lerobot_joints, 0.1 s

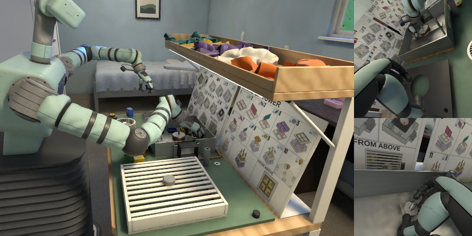R joints 72 22 -49 79 49 -107 143, 666 -38 30, 29 29 -91, 71 -70 1, 21, tips 14 16 91, 14 63 92, 6 37 62. L joints 57 93 -38 114 122 -63 2, 499 285 145, 1 0 -100, -64 77 0, 19, tips 14 -17 90, 14 -61 92, 5 -36 62. Torso joints 158. Base. Camera 296 -978 521, 27 89 -37, 96 -27 4
{"right_j1.pos": 72.0, "right_j2.pos": 22.2, "right_j3.pos": -49.2, "right_j4.pos": 79.0, "right_j5.pos": 49.2, "right_j6.pos": -106.7, "right_j7.pos": 143.2, "right_grip.pos": 26, "right_thumb_x.pos": 14.1, "right_thumb_y.pos": 16.0, "right_thumb_z.pos": 90.7, "right_index_x.pos": 13.9, "right_index_y.pos": 62.9, "right_index_z.pos": 91.9, "right_middle_x.pos": 5.5, "right_middle_y.pos": 36.7, "right_middle_z.pos": 62.5, "left_j1.pos": 57.0, "left_j2.pos": 92.8, "left_j3.pos": -37.6, "left_j4.pos": 114.4, "left_j5.pos": 121.9, "left_j6.pos": -63.1, "left_j7.pos": 2.5, "left_grip.pos": 24, "left_thumb_x.pos": 13.7, "left_thumb_y.pos": -17.2, "left_thumb_z.pos": 90.3, "left_index_x.pos": 13.7, "left_index_y.pos": -61.3, "left_index_z.pos": 91.6, "left_middle_x.pos": 5.3, "left_middle_y.pos": -36.4, "left_middle_z.pos": 62.1, "t1.pos": 157.9, "forward.pos": 0.0, "left.pos": 0.0, "turn_left.pos": 0.0}

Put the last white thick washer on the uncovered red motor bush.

{"right_j1.pos": 72.2, "right_j2.pos": 22.2, "right_j3.pos": -48.7, "right_j4.pos": 79.4, "right_j5.pos": 49.9, "right_j6.pos": -107.7, "right_j7.pos": 143.2, "right_grip.pos": 26, "right_thumb_x.pos": 14.0, "right_thumb_y.pos": 16.0, "right_thumb_z.pos": 90.7, "right_index_x.pos": 13.8, "right_index_y.pos": 63.0, "right_index_z.pos": 91.8, "right_middle_x.pos": 5.5, "right_middle_y.pos": 36.7, "right_middle_z.pos": 62.7, "left_j1.pos": 57.0, "left_j2.pos": 92.8, "left_j3.pos": -37.6, "left_j4.pos": 114.4, "left_j5.pos": 121.9, "left_j6.pos": -63.1, "left_j7.pos": 2.5, "left_grip.pos": 24, "left_thumb_x.pos": 13.8, "left_thumb_y.pos": -17.2, "left_thumb_z.pos": 90.3, "left_index_x.pos": 13.3, "left_index_y.pos": -61.3, "left_index_z.pos": 91.6, "left_middle_x.pos": 5.3, "left_middle_y.pos": -36.5, "left_middle_z.pos": 61.8, "t1.pos": 157.9, "forward.pos": 0.0, "left.pos": 0.1, "turn_left.pos": 0.0}
